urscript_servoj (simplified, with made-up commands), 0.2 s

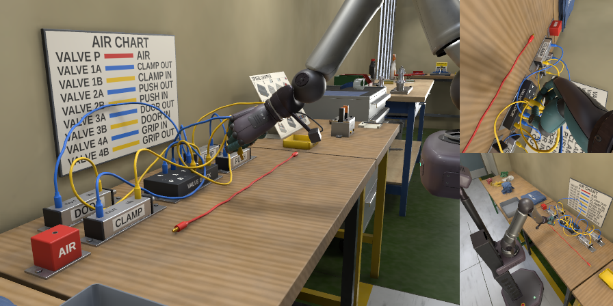R joints 15 33 33 121 23 -27 -109, 573 87 133, 66 -45 -61, 43 88 -18, 2, tips 19 34 106, 18 57 108, 7 45 63, -10 43 56, -22 42 51. Torso joints 722. Base. Camera 126 967 366, 45 -86 -24, -89 -46 -2
servoj([0.2685, 0.5777, 0.5706, 2.1128, 0.4066, -0.4669, -1.8983])
rq_move(249)
set_thumb([0.019, 0.034, 0.106])
set_index([0.018, 0.057, 0.108])
set_middle([0.007, 0.045, 0.063])
set_ring([-0.010, 0.043, 0.056])
set_little([-0.022, 0.042, 0.051])
set_torso([0.722])
set_base([0.000, 0.000, 0.0000])

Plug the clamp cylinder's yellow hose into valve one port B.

servoj([0.1652, 0.6842, 0.5320, 2.0005, 0.4554, -0.6428, -1.9050])
rq_move(254)
set_thumb([0.020, 0.049, 0.097])
set_index([0.022, 0.042, 0.098])
set_little([-0.021, 0.041, 0.051])
set_base([0.000, 0.000, -0.0001])
